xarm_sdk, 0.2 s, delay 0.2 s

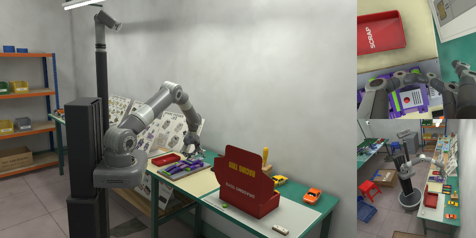R 391 609 854, -6 17 -98, 87 49 3, 0, tips 0 -11 154, 30 95 176, 0 5 156, -30 102 174. Base. Camera 339 -1150 1558, -2 97 -24, 100 3 3
arm.set_servo_cartesian([391.4, 609.1, 854.1, 178.2, -10.2, 119.9])
arm.set_gripper_position(0)
arm.move_thumb(0.0, -10.9, 153.9)
arm.move_index(30.3, 95.1, 175.9)
arm.move_middle(0.0, 5.3, 156.1)
arm.move_ring(-30.3, 102.2, 173.9)
base.move(0.0, 0.0, 0.0)

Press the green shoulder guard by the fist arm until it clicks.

arm.set_servo_cartesian([391.1, 608.3, 867.7, 178.6, -10.1, 119.9])
arm.set_gripper_position(204)
arm.move_thumb(0.0, -32.0, 158.5)
arm.move_index(30.3, 124.8, 156.6)
arm.move_middle(0.0, 29.9, 160.5)
arm.move_ring(-30.3, 126.1, 155.9)
base.move(-0.2, 0.0, 0.0)
